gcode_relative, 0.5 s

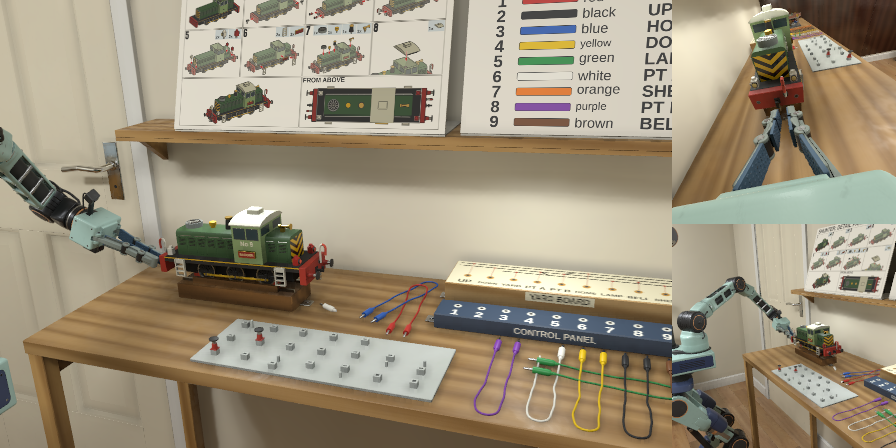R 588 9 871, 5 -92 -39, -99 -8 7, 13. Base. Camera -535 -928 1376, 87 38 -31, 39 -92 -5

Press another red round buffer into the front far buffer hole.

G91 G1 X-44.5 Y-18.8 Z-15.0 A11.5 B11.8 C13.2 S29.0
